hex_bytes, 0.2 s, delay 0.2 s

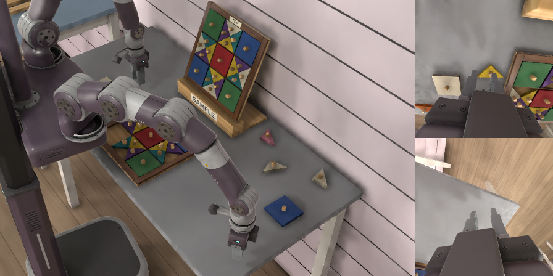R 106 1317 909, 0 100 0, -34 0 -94, 32. L -251 1309 1688, 0 100 0, 55 0 -84, 32. Base. Camera 1389, 1 69 72, 100 -1 0

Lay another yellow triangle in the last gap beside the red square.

804803803800800800A9E8008057FF800800800A857CA5F0980
